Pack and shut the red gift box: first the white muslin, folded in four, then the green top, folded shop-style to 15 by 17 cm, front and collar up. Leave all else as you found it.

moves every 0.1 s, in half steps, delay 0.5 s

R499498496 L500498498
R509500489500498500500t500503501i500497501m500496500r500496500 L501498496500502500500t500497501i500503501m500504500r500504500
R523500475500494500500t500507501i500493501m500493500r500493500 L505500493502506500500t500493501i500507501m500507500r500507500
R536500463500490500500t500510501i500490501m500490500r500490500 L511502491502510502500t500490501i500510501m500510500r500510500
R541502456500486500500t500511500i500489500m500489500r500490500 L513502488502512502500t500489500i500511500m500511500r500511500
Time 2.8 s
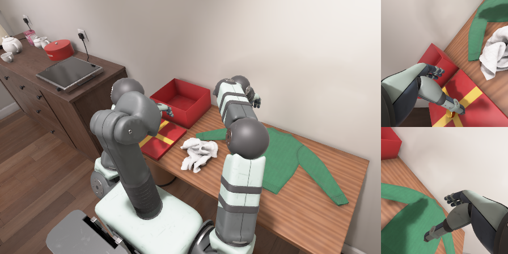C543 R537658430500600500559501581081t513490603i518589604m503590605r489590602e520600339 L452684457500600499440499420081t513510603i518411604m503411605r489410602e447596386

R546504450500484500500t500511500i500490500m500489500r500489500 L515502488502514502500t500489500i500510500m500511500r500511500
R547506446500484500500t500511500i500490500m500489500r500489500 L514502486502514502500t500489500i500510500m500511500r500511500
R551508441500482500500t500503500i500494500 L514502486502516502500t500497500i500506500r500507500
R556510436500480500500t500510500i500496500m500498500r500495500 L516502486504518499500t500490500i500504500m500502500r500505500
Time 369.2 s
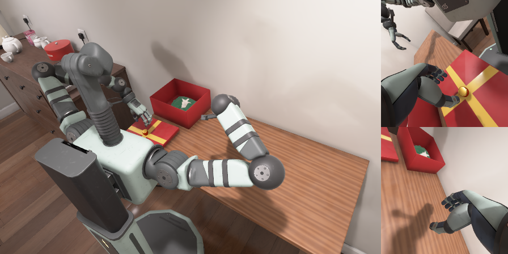C543 R518671428500600501515499599049t512509605i518570605m503570605r489570602e535638344 L421692469500600500418500557052t513493604i518428605m503428605r489427602e340615467

R456492550496478501500t500510500i500495500m500495500r500495500
R454494552496476501500t500504500i500495500m500495500r500495500
R453494556496476499500t500502500i500499500m500499500
R451494561496474499500t501505498i500495499m500497499
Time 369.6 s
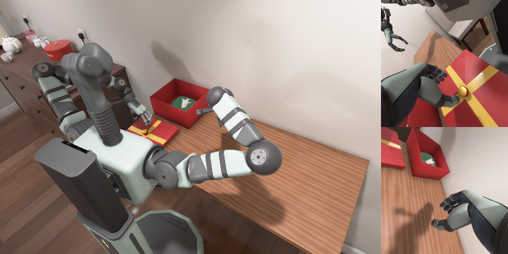C543 R512669436501600498504502600031t513517605i518560605m503561605r489560602e534630350 L421692469500600500418500557052t513493604i518428605m503428605r489427602e340615467

R450496563496472501500t500502500i500499500m500499500e482476577
R450498565496472501500t500504499i500498499m500499500e478482581
R448498567496472499500t500508498i500496499m500498500e470482584
R447498571496472499500t500499500i500501500m500499500
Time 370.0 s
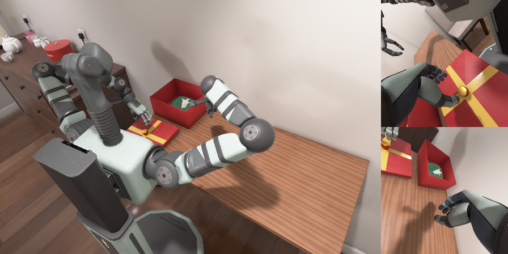C543 R502668447502600494487506599013t513527605i518552606m503553605r489552602e531621361 L421692469500600500418500557052t513493604i518428605m503428605r489427602e340615467

R443500576496472497500
R440506582495474495500
R440512586493474495500
R441514588493474495500
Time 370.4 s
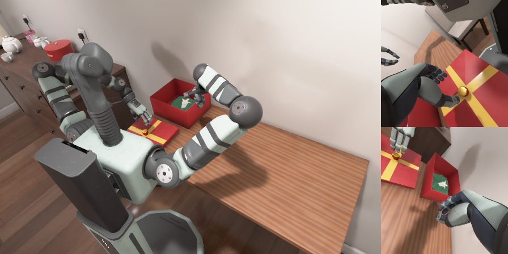C543 R491667461504600491466510594007t513530604i518549605m503551605r489551602e527614378 L421692469500600500418500557052t513493604i518428605m503428605r489427602e340615467

R446518580495476495500
R456522566496476497500
R473524544496478497500
R485528526496482497500
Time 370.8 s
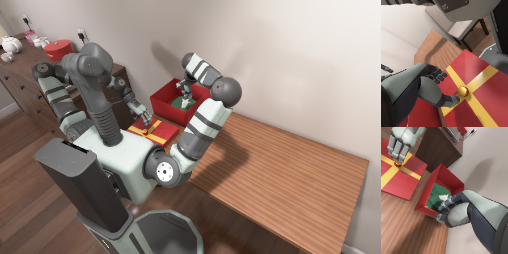C543 R478668479509599488448515584008t513529604i518550605m503550605r489551602e516610398 L421692469500600500418500557052t513493604i518428605m503428605r489427602e340615467

R494536513498490496500
R497546506498496498500
R501556504500498498500
R500562502500498498500
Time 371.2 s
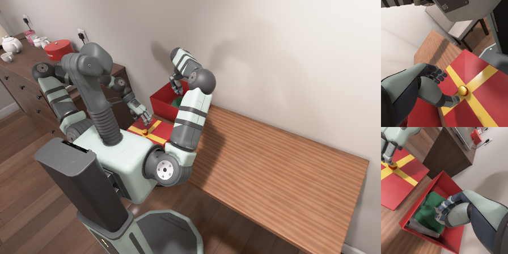C543 R467673496515598485434521572009t513529604i518550605m503550605r489551602e498613418 L421692469500600500418500557052t513493604i518428605m503428605r489427602e340615467

R500564500500498498500
R500562498500498498500e509536521
R500554498
R502546498500498500500
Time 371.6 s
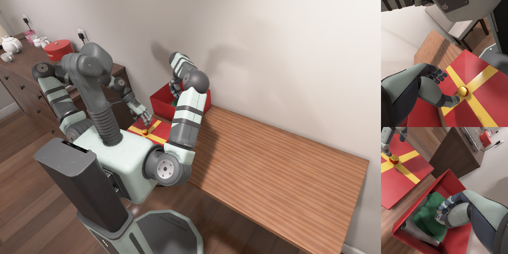C543 R466682499518597483429525566009t513529604i518550605m503550605r489551602e493617424 L421692469500600500418500557052t513493604i518428605m503428605r489427602e340615467

R502526498
R499508496
hold
hold
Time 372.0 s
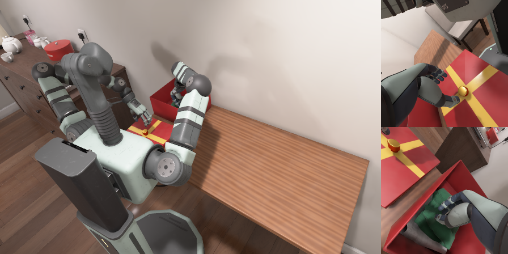C543 R466696500520597483429526565009t513529604i518550605m503550605r489551602e495624428 L421692469500600500418500557052t513493604i518428605m503428605r489427602e340615467

hold
hold
R504498498
R506498497
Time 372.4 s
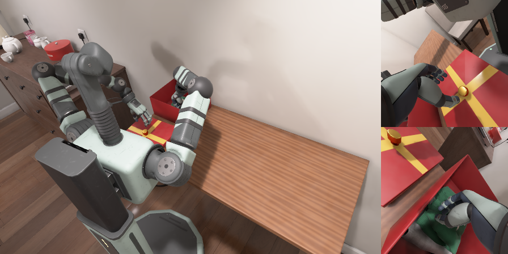C543 R466701499520597483428526564009t513529604i518550605m503550605r489551602e496627430 L421692469500600500418500557052t513493604i518428605m503428605r489427602e340615467

hold
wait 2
R499500496498500498500
R501504494
R503508494498500498500
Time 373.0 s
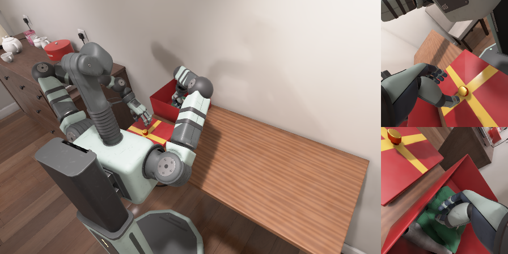C543 R466701500520597483428526564009t513529604i518550605m503550605r489551602e496627429 L421692469500600500418500557052t513493604i518428605m503428605r489427602e340615467

R503510496498502498500
R501512496498500498500
R501510496498500498500
R501510496498500498500
R501510496
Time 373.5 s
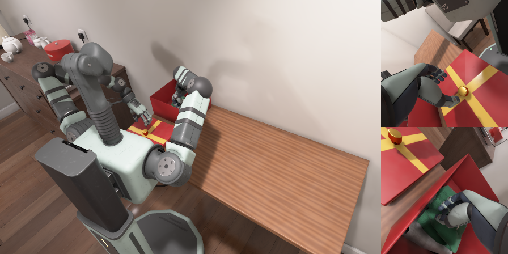C543 R466701499521596482428527564009t513529604i518550605m503550605r489551602e496627430 L421692469500600500418500557052t513493604i518428605m503428605r489427602e340615467

R501510496500500498500
R501510496
R501510496500500498500
R501510496
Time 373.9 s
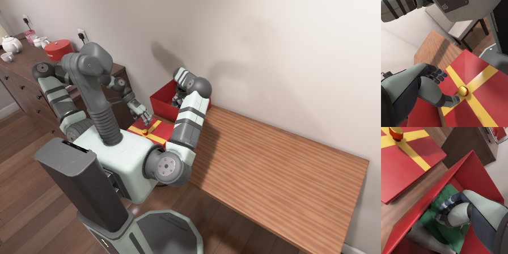C543 R467704499522596480429529564009t513529604i518550605m503550605r489551602e495628430 L421692469500600500418500557052t513493604i518428605m503428605r489427602e340615467

R502510498
R502510498
R500508498
R499504496
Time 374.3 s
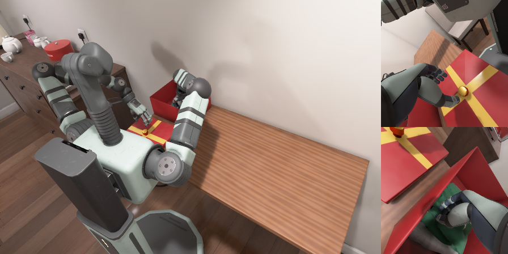C543 R467707498523595479429531563009t513529604i518550605m503550605r489551602e495629431 L421692469500600500418500557052t513493604i518428605m503428605r489427602e340615467

hold
hold
hold
R503498496
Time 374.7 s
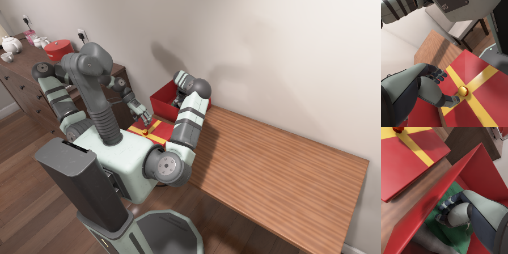C543 R467709498524595479429531563009t513529604i518550605m503550605r489551602e495630432 L421692469500600500418500557052t513493604i518428605m503428605r489427602e340615467

R505498491
R507500489
R507500489
R508498487
R508498487
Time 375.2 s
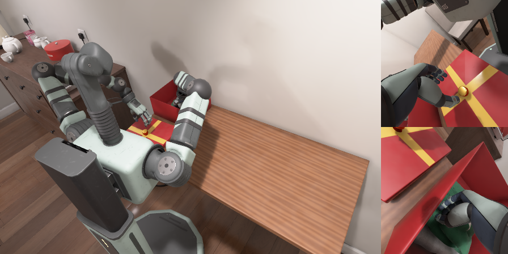C543 R467710498523595479429531563009t513529604i518550605m503550605r489551602e495630432 L421692469500600500418500557052t513493604i518428605m503428605r489427602e340615467

R507498489
R505498491
R503498494
hold
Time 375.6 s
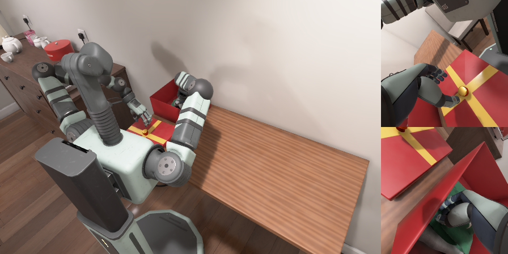C543 R468710497524595479429531563009t513529604i518550605m503550605r489551602e496630431 L421692469500600500418500557052t513493604i518428605m503428605r489427602e340615467

hold
hold
hold
R500484498t500497500i500503500m500503500r500503500
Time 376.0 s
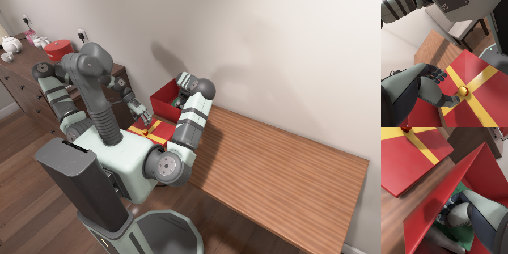C543 R470710495523595479429531563009t513529604i518550605m503550605r489551602e498629429 L421692469500600500418500557052t513493604i518428605m503428605r489427602e340615467

R498466498t500493500i500506500m500507500r500506500
R498454498t500490500i500509500m500510500r500509500
R500448498t500489500i500511500m500511500r500509500
R501440496502502504500t500488500i500511500m500511500r500510500
R503432494505502507500t500488500i500512500m500511500r500511500
R507422489507502509500t500490500i500509500m500509500r500511500
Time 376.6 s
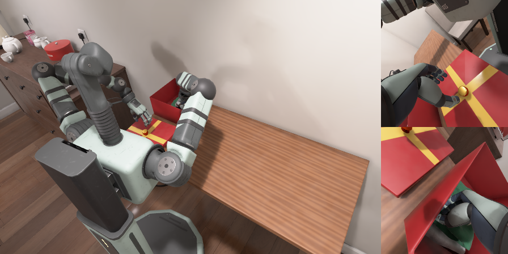C543 R470709495524595479429531563010t513528604i518551605m503550605r489551602e498628429 L421692469500600500418500557052t513493604i518428605m503428605r489427602e340615467

R508416487507504509500i500506500e520474467
R512422482507504509500
R513430478509504509500
R518446469509506507500
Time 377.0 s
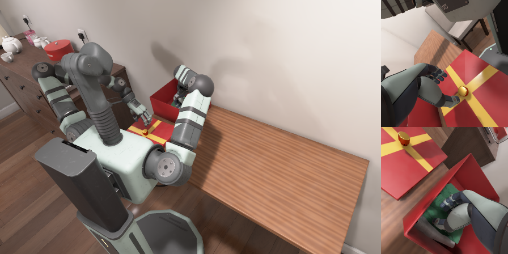C543 R470697495522595480429530564034t513517604i518563605m503563605r489562602e497623426 L421692469500600500418500557052t513493604i518428605m503428605r489427602e340615467

R527462460507510507500
R541472444507514507500
R551476427507516507500
R560482416507516505500
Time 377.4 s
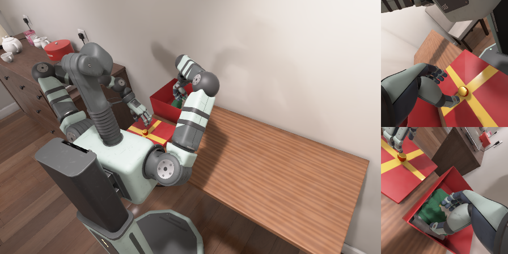C543 R471680493516598485429522567052t513507604i518572605m503571605r489572602e502616419 L421692469500600500418500557052t513493604i518428605m503428605r489427602e340615467

R562488414505514505500e563516407
R560492418505514505500e555524410
R557496424504514503500e543524414
R552500431502514504500
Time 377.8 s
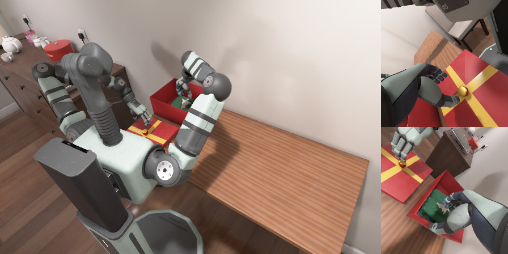C543 R477671485509599490433514573052t513507604i518572605m503572605r489572602e512613406 L421692469500600500418500557052t513493604i518428605m503428605r489427602e340615467

R548500433502512504500
R547502440502512502500
R545502442502512502500
R542502446502510502500
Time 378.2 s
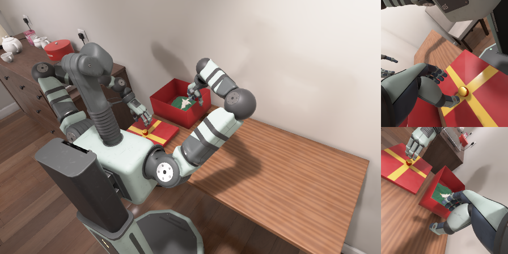C543 R490668467504600494442507581052t513507604i518572605m503572605r489572602e526615385 L421692469500600500418500557052t513493604i518428605m503428605r489427602e340615467

R540504451502510500500
R537506455502508500500
R531506458502508502500
R528506464502508502500
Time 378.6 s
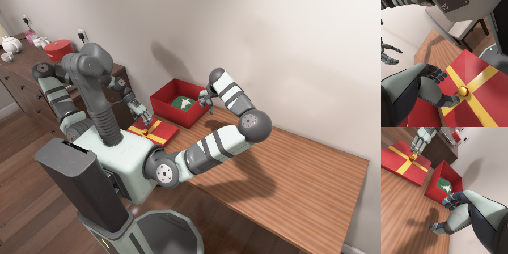C543 R502668453501600497450504587052t513507604i518572605m503572605r489572602e532621368 L421692469500600500418500557052t513493604i518428605m503428605r489427602e340615467

R523504471
R512502482500502500500
hold
hold
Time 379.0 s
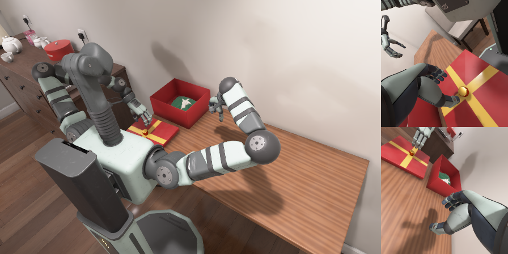C543 R511669442500600499457501590052t513507604i518572605m503572605r489572602e535629355 L421692469500600500418500557052t513493604i518428605m503428605r489427602e340615467

hold
hold
hold
hold
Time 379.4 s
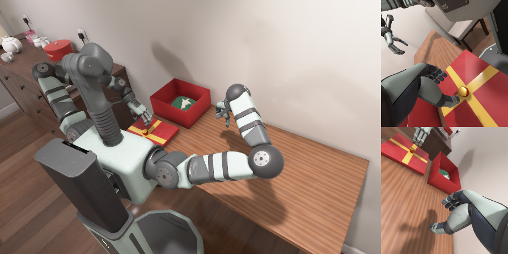C543 R516671436499600500461500592052t513507604i518572605m503572605r489572602e536634349 L421692469500600500418500557052t513493604i518428605m503428605r489427602e340615467

hold
R496498501 L496508499t500497500i500503500m500503500r500504500
L494518499t500496500i500501500m500501500
R498500498 L494526499t501487500i500506500m500503500
L494530499t500499500i500502500
L496534499t500494500i500504500m500503500
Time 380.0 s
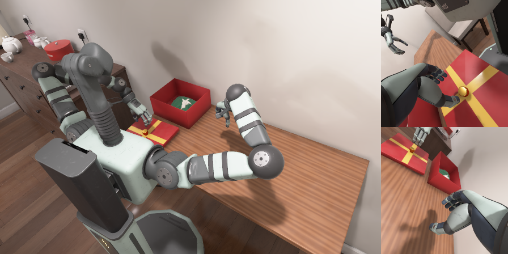C543 R516671436499600500461500592052t513507604i518572605m503572605r489572602e535634350 L421692469500600500418500557052t513493604i518428605m503428605r489427602e340615467

L498536498t499505500i500499500m500501500
L498536498
L498532498i500499500
L498526500
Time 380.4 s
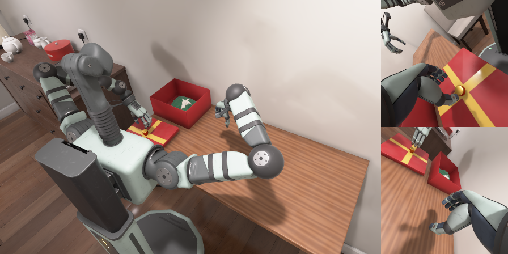C543 R516671436499600500461500592052t513507604i518572605m503572605r489572602e535634350 L420697469500600500418500557043t513486604i518431606m503430605r489431602e340616469

L500520500
L500512498
hold
hold
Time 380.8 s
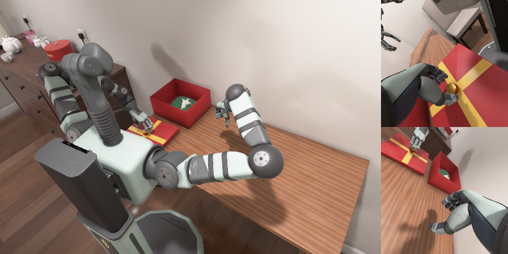C543 R516671436499600500461500592052t513507604i518572605m503572605r489572602e536634350 L420704469500600500418500557044t512489604i518431606m503432605r489431602e342618472

hold
L498498500t500496500i500503500m500503500r500504500
L498498502t500495500i500505500m500505500r500505500
L500498502498500498500t500495500i500505500m500505500r500505500
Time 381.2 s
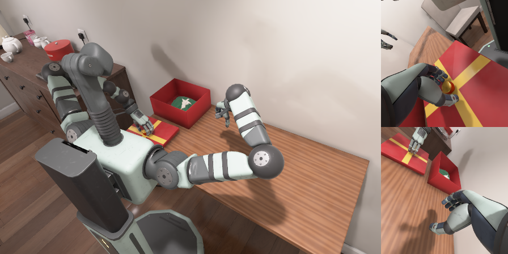C543 R516671436499600500461500592052t513507604i518572605m503572605r489572602e535634350 L420708469500600500418500557045t512490604i518431606m503432605r489431602e344619474

Lt500496500i500505500m500505500r500505500
Lt500496500i500506500m500505500r500505500
Lt500496500i500506500m500505500r500505500
Lt500496500i500506500m500505500r500505500
Lt500496500i500506500m500505500r500505500
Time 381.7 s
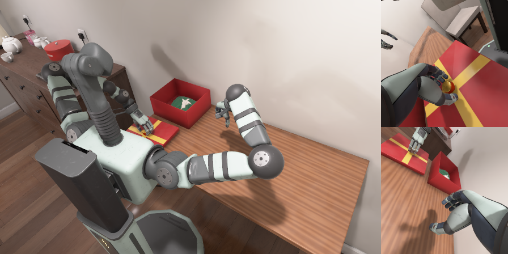C543 R516671436499600500461500592052t513507604i518572605m503572605r489572602e536634350 L420708469500600500418500557039t512486604i518435606m503435605r489435602e344619474

L498500500t500496500i500506500m500499500r500505500
Lt500495500i500506500m500498500r500505500
Lt500495499i500503499m500502499r500506500
Lt501487496i500507497m500506498
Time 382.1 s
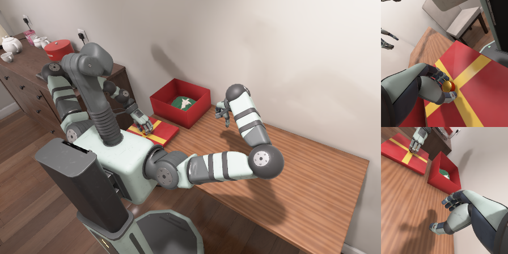C543 R516671436499600500461500592052t513507604i518572605m503572605r489572602e535634350 L420708469501600499418501557028t513482605i518441606m503441605r489441602e344620475

Lm500506499
Lt501489497m500503499
Lt501488497i499508498m500504499
Lt501486496i499510497
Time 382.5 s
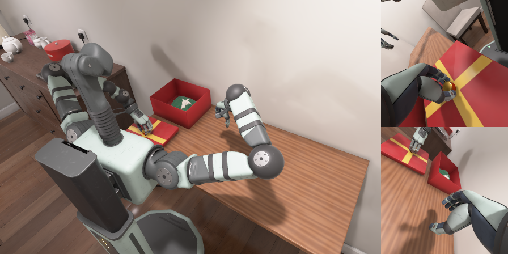C543 R516671436499600500461500592052t513507604i518572605m503572605r489572602e535634350 L420708469501600499418501557024t513480605i518446606m503441605r489447602e344620475

Lt501485496m500505499
Lt501484496i499511497m501506499r500501500
L500496498
L500488498t502483495
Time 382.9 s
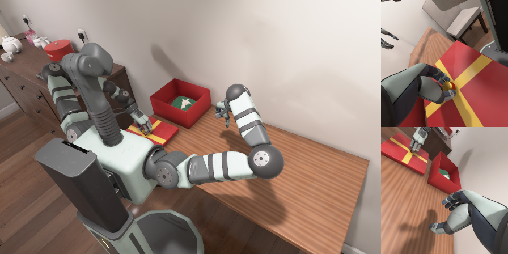C543 R516671436499600500461500592052t513507604i518572605m503572605r489572602e535634350 L420708469501600499418501557021t513478604i518446605m503444605r489450602e344620475

L500478498502500500500t502482495m500506498
L500470500i499512496
L500466500t502482494m500507497
L500462500t502480493i499514495
L502460500500500502500t502479493i500514495m501508497
L502456502
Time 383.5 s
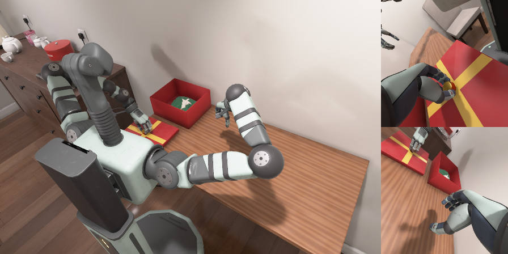C543 R516671436499600500461500592052t513507604i518572605m503572605r489572602e535634350 L420707469500600499418501557020t513478604i518446606m504444606r489451602e344619474

L502450502e488494485
L502448502e483502490
L502446502e485506494
L504446503e490506497
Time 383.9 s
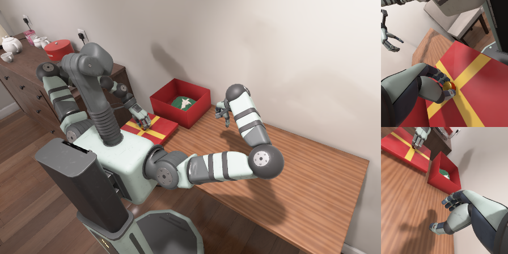C543 R516671436499600500461500592052t513507604i518572605m503572605r489572602e535634350 L421699470501600500418500557020t513477604i517446606m503444605r489451602e342617471

L507446505e494504501
L509448505e498502502
L511452509e505502507
L519456520e518500514
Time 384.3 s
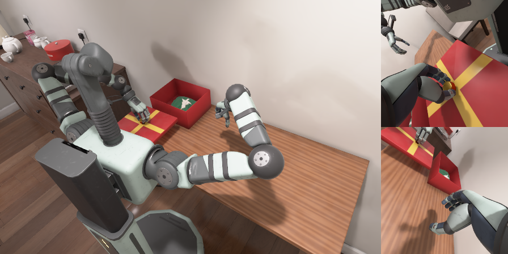C543 R516671436499600500461500592052t513507604i518572605m503572605r489572602e535634350 L421689470500600500418500557020t513478604i518446605m504444605r489451602e339615468

L528456529e530490516
L537462536
L540470541
L542482543502502498500
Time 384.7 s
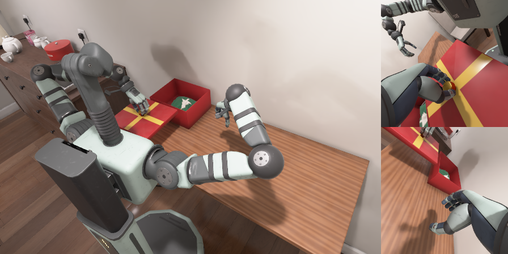C543 R516671436499600500461500592052t513507604i518572605m503572605r489572602e536634350 L423677472500600500418500557020t513478604i518446605m504444605r489451602e338616467

L540492541
L540496541
L540498541500500500500
L540498541
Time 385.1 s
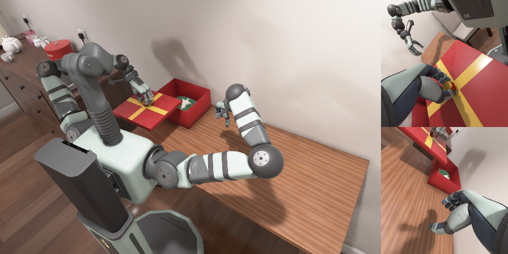C543 R516671436499600500461500592052t513507604i518572605m503572605r489572602e536634350 L430669479500600500418500557020t513478604i518446605m504444605r489451602e344614470

L540498541
L537498540502502500500
L537498540
L535498538
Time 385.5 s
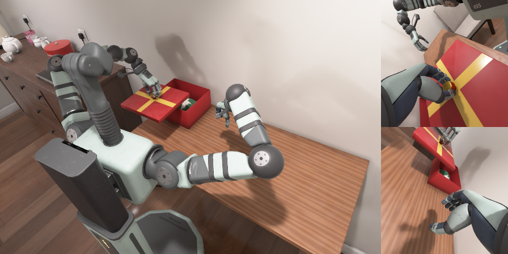C543 R516671436499600500461500592052t513507604i518572605m503572605r489572602e536634350 L439667489500600500418500558020t513478604i518446605m504444605r489451602e355611473

L533498536
L530500532
L528502531
L526502529
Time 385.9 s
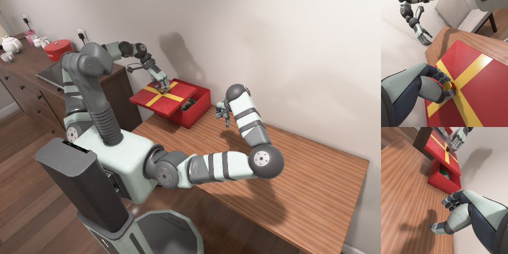C543 R516671436499600500461500592052t513507604i518572605m503572605r489572602e536634349 L448667498500600501419499559020t513478604i518446605m504444605r489451602e367611476

L524504527
L521504524
L519504520
L516502518
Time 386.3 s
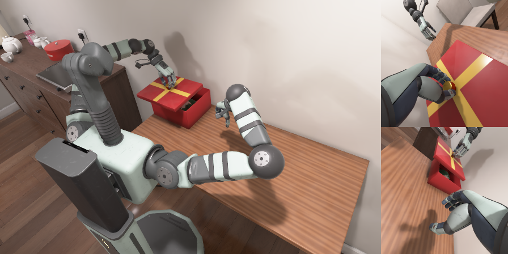C543 R516671436499600500461500592052t513507604i518572605m503572605r489572602e536634349 L455668505500600501419499559020t513478604i518446605m504444605r489451602e378613479

L514502516
L507502509
L500500502t503479493m500509496
hold
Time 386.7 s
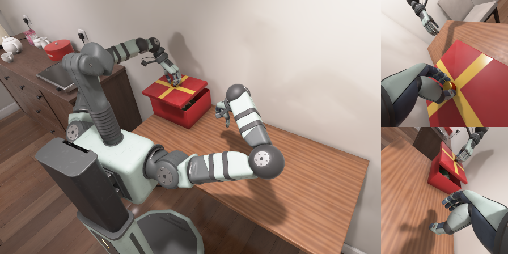C543 R516671436499600500461500592052t513507604i518572605m503572605r489572602e536634349 L462669512500600501419499559020t513478604i518446605m504444605r489451602e387616481

hold
hold
hold
L496498499
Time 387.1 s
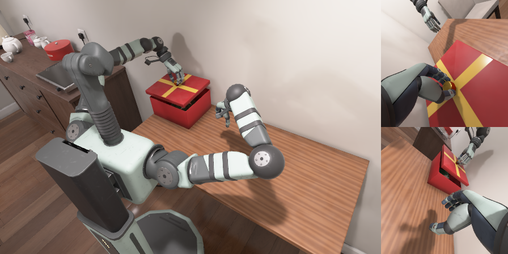C543 R516671436499600500461500592052t513507604i518572605m503572605r489572602e535634349 L465670515500600501419499559020t513478604i518446605m504444605r489451602e392619481

hold
hold
hold
L500500498498502500500
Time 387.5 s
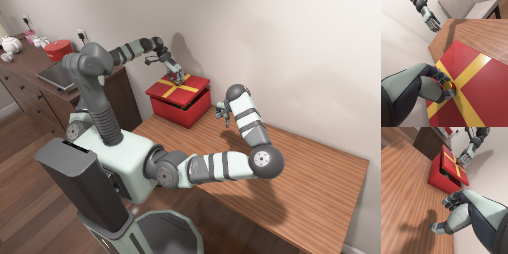C543 R516671436499600500461500592052t513507604i518572605m503572605r489572602e536634349 L464670515500600501419499559020t514478604i518446605m503445605r489451602e392619481

L504504499498502502500
L506508501499502504500
L504508501501502506500
L504510499501502506500
L502512500499502504500
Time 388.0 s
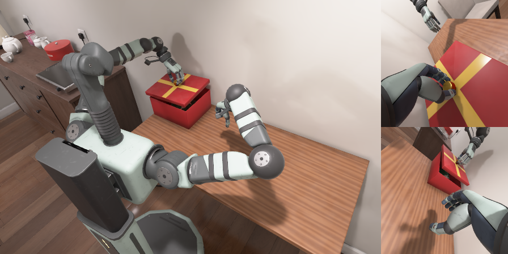C543 R516671436499600500461500592052t513507604i518572605m503572605r489572602e536634349 L464670515500600501419499559020t514478604i518446605m503445605r489451602e392619481

L498514498
L496512499
L496508499t501479493
L498506498
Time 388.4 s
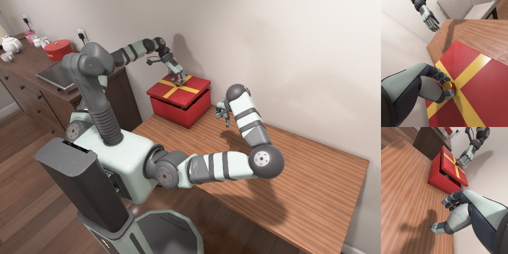C543 R516671436499600500461500592052t513507604i518572605m503572605r489572602e536634349 L466672516497600500420497560020t514478604i518446605m503445605r489451602e396621481

L498504498
hold
hold
hold
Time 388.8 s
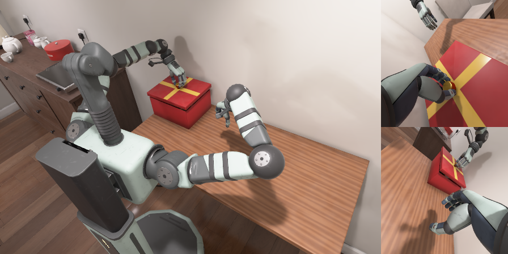C543 R516671436499600500461500592052t513507604i518572605m503572605r489572602e536634349 L466675516495600499421496561020t514478604i518446605m503445605r489451602e398623482

hold
L498498500500500502500
hold
hold
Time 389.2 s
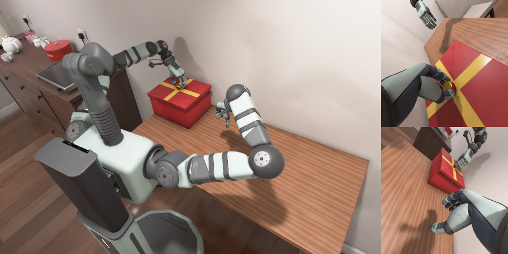C543 R516671436499600500461500592052t513507604i518572605m503572605r489572602e536634349 L466676516495600499421496561020t513478604i518446605m503445605r489451602e398623482

L496500499500498500500
hold
L498500498
L498502498502500502500
